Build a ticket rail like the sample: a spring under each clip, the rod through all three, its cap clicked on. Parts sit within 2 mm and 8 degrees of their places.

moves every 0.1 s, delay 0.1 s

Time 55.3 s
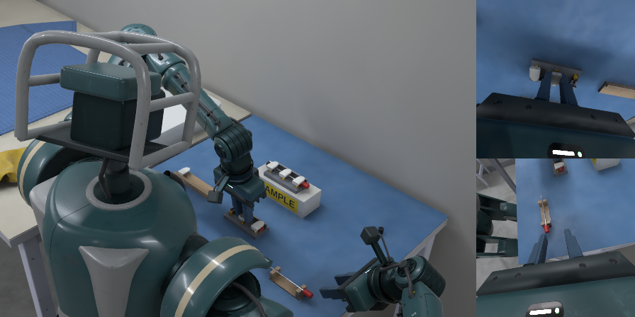C536 R546716441449567554572500569034e555673339 L506722498512599512429500571017e448640539

hold
hold
L500500500501500500511
hold
L500500500500500500500
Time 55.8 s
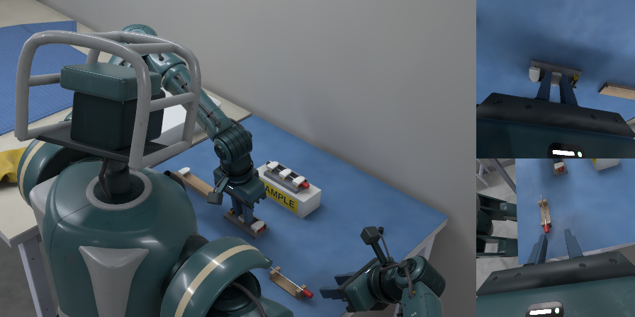C536 R546716441449567554572500569034e555673339 L506723498512598512429500571020e448641539

hold
L500496500
L500489500
L496485505
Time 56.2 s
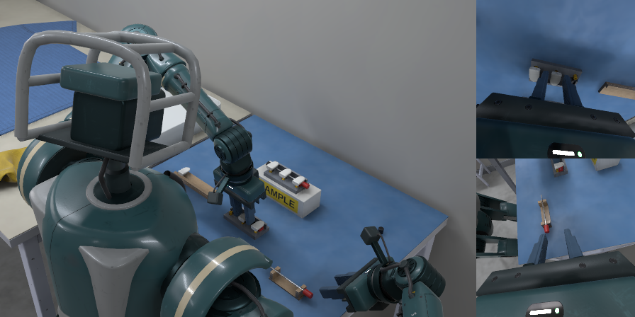C536 R546716441449567554572500569034e555673339 L506722498512598512429500571028e448640539

L487486515
L477491527
L469496536500499500500e450504515
L465499541e443507513
